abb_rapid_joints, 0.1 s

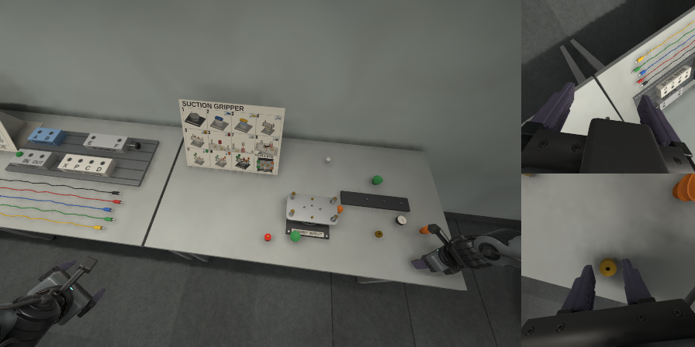R joints 24 94 -85 97 -29 -2 -98, 185 -598 34, 0 0 -100, 17 -98 0, 40. L joints 121 91 -138 139 -70 -41 -104, 348 424 243, 41 24 -88, 73 49 47, 94. Torso joints 534. Base. Camera 224 -14 849, 47 -11 -87, -22 -98 0
T_ROB_R: MoveAbsJ [23.8,93.7,-84.6,96.7,-29.1,-2.4,-98.2], vmax, fine, tool0;
T_ROB_R: g_MoveTo 39.9;
T_ROB_L: MoveAbsJ [120.6,90.6,-138.3,138.8,-70.4,-40.7,-103.6], vmax, fine, tool0;
T_ROB_L: g_MoveTo 94.0;
Set_torso [533.9];
Set_base [0.0,0.0,0.0];

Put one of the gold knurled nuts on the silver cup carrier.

T_ROB_R: MoveAbsJ [23.2,91.6,-85.1,94.6,-28.1,-2.6,-98.4], vmax, fine, tool0;
Set_base [0.0,0.2,0.0];
